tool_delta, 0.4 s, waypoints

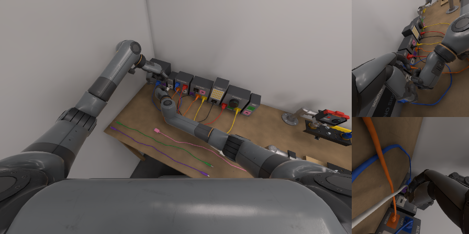R -61 556 546, 37 37 85, -91 -3 41, 0, tips 25 45 121, 25 63 123, 6 35 77, -12 33 68. L -103 471 523, 4 100 -1, -97 4 -24, 25, tips 17 -18 108, 27 -75 109, 6 -44 75, -13 -40 67. Base. Head 0 58. Camera 1427, 0 85 53, 100 0 0

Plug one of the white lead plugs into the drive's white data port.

R504500514503501501500t502519490i499483493m500500500r500500499 L501498501500500500501t500500500i500499500m500501500r500500500 B500500500
